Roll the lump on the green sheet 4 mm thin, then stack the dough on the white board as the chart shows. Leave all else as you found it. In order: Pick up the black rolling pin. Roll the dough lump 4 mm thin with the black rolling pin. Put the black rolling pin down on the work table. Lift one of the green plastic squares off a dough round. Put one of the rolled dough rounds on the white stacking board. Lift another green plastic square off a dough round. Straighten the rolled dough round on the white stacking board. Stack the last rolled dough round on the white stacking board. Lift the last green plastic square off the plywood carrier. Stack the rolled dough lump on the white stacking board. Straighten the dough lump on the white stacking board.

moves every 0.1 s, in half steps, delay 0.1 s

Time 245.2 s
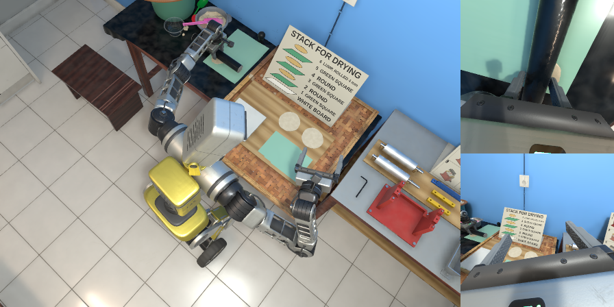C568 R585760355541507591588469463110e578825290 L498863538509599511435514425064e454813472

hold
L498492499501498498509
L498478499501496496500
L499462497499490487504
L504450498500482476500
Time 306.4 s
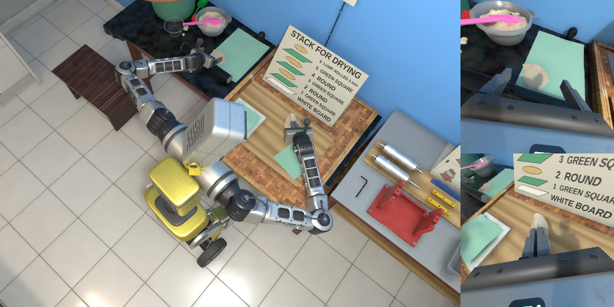C568 R579838426494555583600499507003e589810308 L490847527544557569584500446100e401800462

R399494524498476499500
R400492526498476499500e501502556
R400492526500476500500e500500558
R398492525500476500500
R399496524500478500500
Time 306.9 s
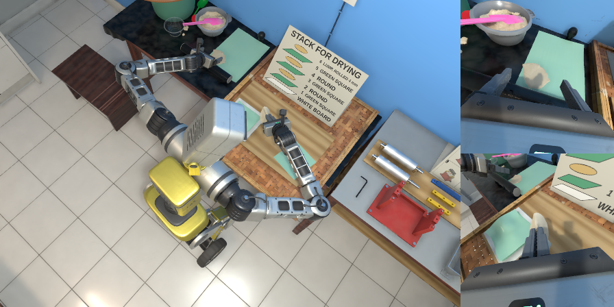C568 R551836433476556579596499530003e589812322 L490847527544557569584500446100e401800462

R405506523500482500500
R412522523500486500500
R430544518500492500500
R451562512
R474564506e482536509
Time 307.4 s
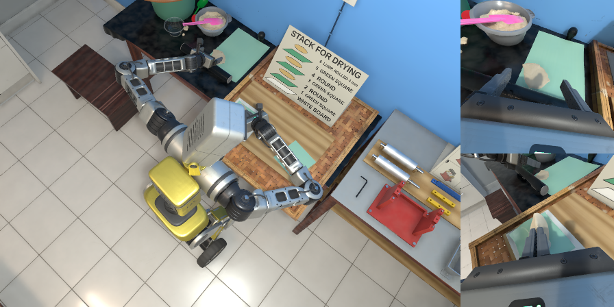C568 R526841439465556575590499544003e585818338 L490847527544557569584500446100e401800462

R491556503
R500540500
R501526498
R501518498
R502516501
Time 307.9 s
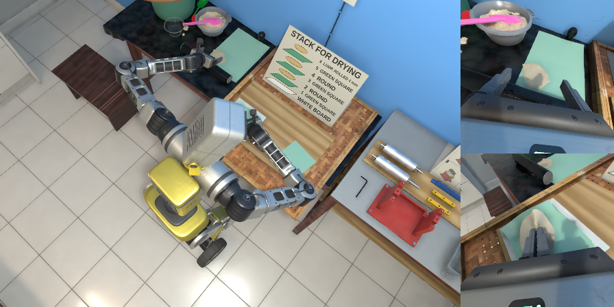C568 R523853440464556575590499544003e581826338 L490847527544557569584500446100e401800462

R511508505
R520506509498500499523
R528506512
R527506511498500499540
R515506506498500499528
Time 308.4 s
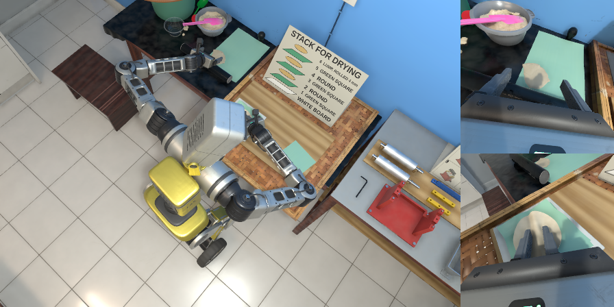C568 R526855442464556575590498544026e582825338 L490847527544557569584500446100e401800462

hold
hold
R503502499498500499500
R503486499
R504464493
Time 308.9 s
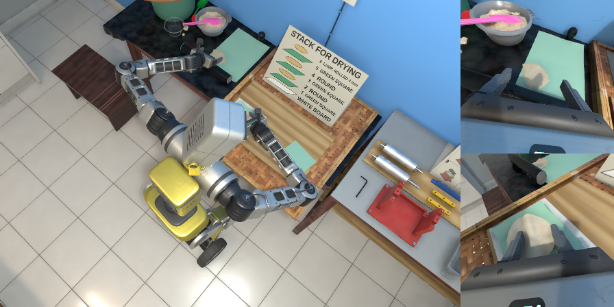C568 R528855443464556575590499544054e582824338 L490847527544557569584500446100e401800462

R511442476e521464480
R521438459e526458462
R520448456e522464457
R517464464
R509482480
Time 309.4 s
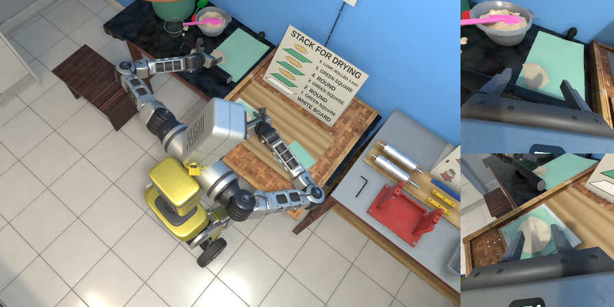C568 R532842435465556575590498544054e587816331 L490847527544557569584500446100e401800462

hold
hold
hold
R513502492500498500510
R528504480500496500520
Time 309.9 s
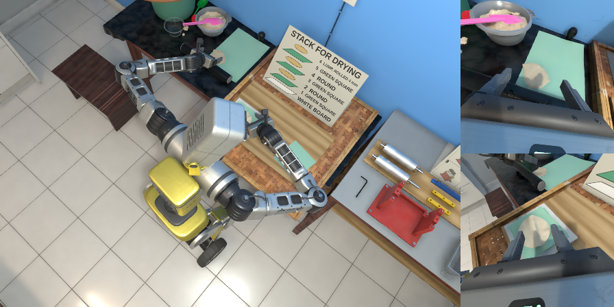C568 R533840432464556575590499544054e588814329 L490847527544557569584500446100e401800462

R547508462499494502500
R565512447497492501509
R575514439498492499500
R579512437498492499510
R581512437498490499500
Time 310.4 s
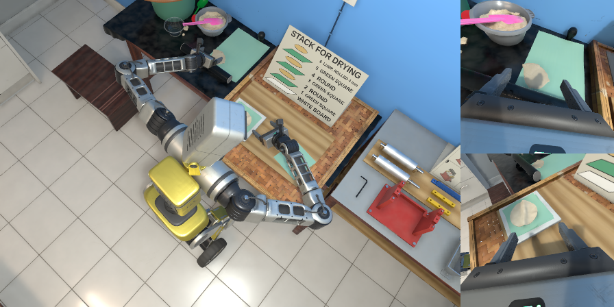C568 R549842419460557572587499549093e589810312 L490847527544557569584500446100e401800462

R580514436498488499510
R580514436498490499500
R579512437497490501505
R575512439497490501500
R570512443498490499500
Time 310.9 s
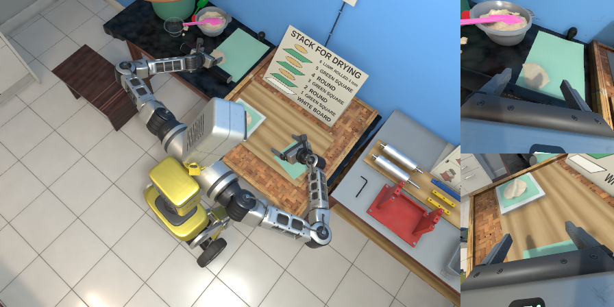C568 R571846402454558566582500557108e586809295 L490847527544557569584500446100e401800462

R552510458
R534506475500496500500
R516504487
R505502496
hold
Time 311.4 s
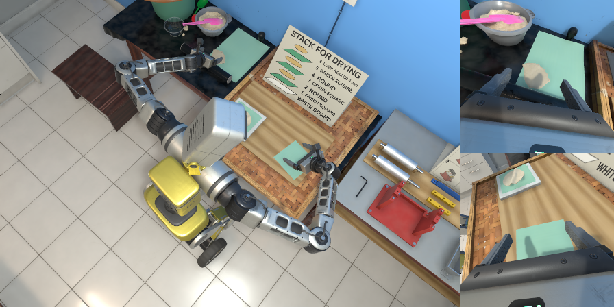C568 R582847393451559564579500561108e584809290 L490847527544557569584500446100e401800462

hold
R496516507
R491532513
R492538516
R491534513
R493532510
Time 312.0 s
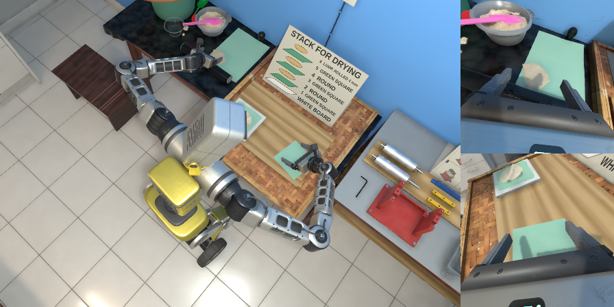C568 R580853396451559564579500561108e585811293 L490847527544557569584500446100e401800462

R496526507e503504509
R498518503
R500510500
hold
hold
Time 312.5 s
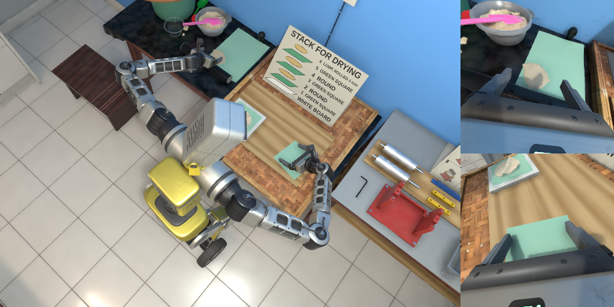C568 R579859397451559564579500561108e585813294 L490847527544557569584500446100e401800462

R500504500498498499490
R500504500498498499490
R500504500500500500490
R498504499500500500490
R499504497498500499490
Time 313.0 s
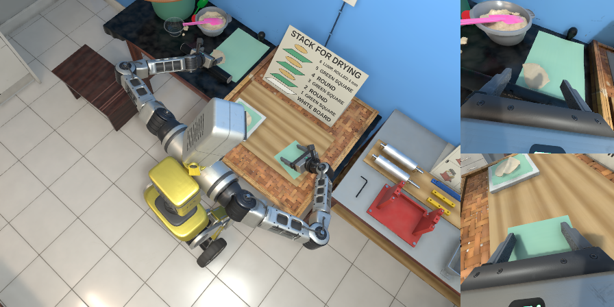C568 R579859397450558564579500561089e585813295 L490847527544557569584500446100e401800462

R501504498498500499490
R500504500500500500490
R500504500500500500490
R500504500498500499490
R501504498498500499490
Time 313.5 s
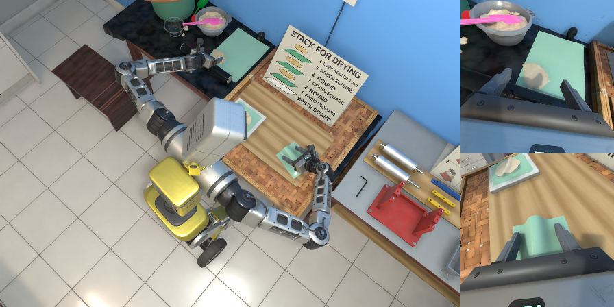C568 R579859397450559564579500561062e585813295 L490847527544557569584500446100e401800462

R499504497500500500490
R499504497500500500490
R500504500498500499490
R500504500498500499490
R500504500500500500490
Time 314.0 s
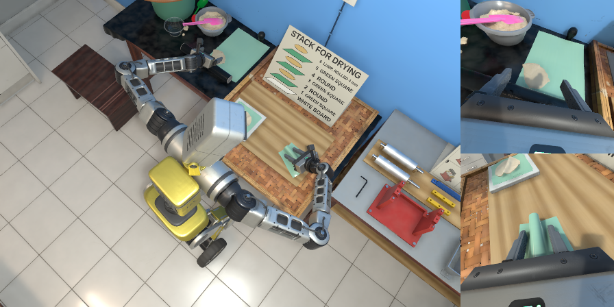C568 R579859397451559564579500561039e585813294 L490847527544557569584500446100e401800462

R501504498500500500490
R501504498498500499490
hold
hold
R498494499
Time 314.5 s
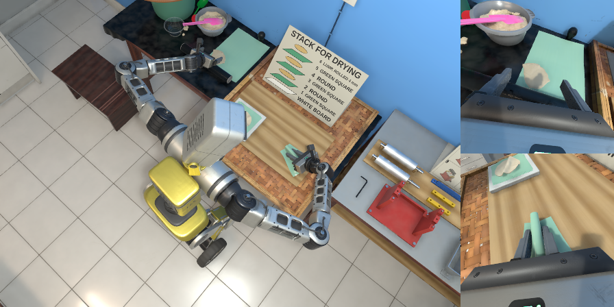C568 R579859397451559564579500561023e585813295 L490847527544557569584500446100e401800462

R498482499
R500466500500500500500
R501454498
R502444501
R500440500
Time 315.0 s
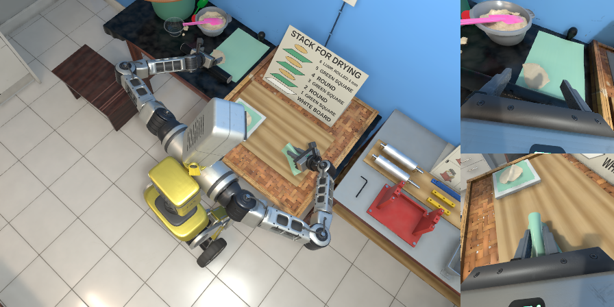C568 R579850397451559564579500561023e585811293 L490847527544557569584500446100e401800462

R500448500
R500462500
R499478502
hold
hold
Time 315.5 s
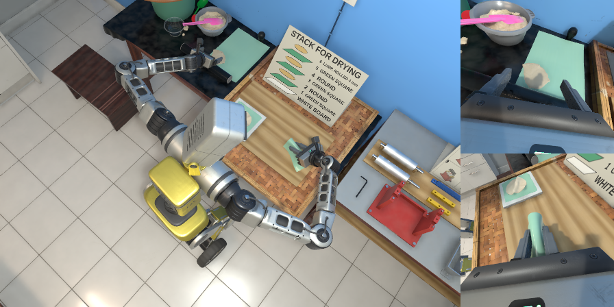C568 R579840397451559564579500561023e586807293 L490847527544557569584500446100e401800462

hold
R484500513500498500500
R463496530502496501500
R441494547502494501500
R426492559502494501500
R417490565500492500500e515500561
